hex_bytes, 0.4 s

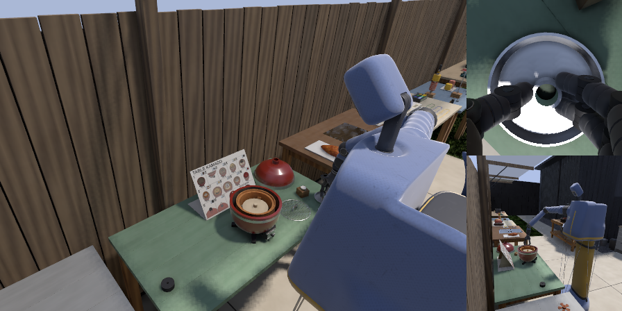R 628 1181 1506, -17 99 0, 2 1 100, 22, tips 0 -23 176, 15 21 178, -15 23 178. Base. Camera 1211, 2 51 86, 100 -3 0

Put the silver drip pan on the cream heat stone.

8257FE72C800800800F3A80080C7F98008008008007F4800800800800
